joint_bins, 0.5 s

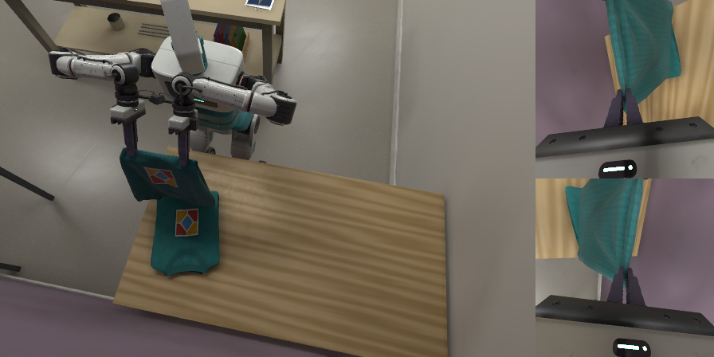R joints 129 28 -81 105 94 -95 -17, 465 -71 415, 62 6 -78, 78 7 62, 7. L joints 135 31 -86 109 97 -98 -8, 448 111 414, 62 6 -78, -78 -8 -62, 7. Torso joints 322. Base. Camera 817 515 1384, -37 -11 -92, -29 96 0

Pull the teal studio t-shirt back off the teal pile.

128 127 128 128 129 127 129 12 128 128 129 127 129 127 128 11 128 128 128 128
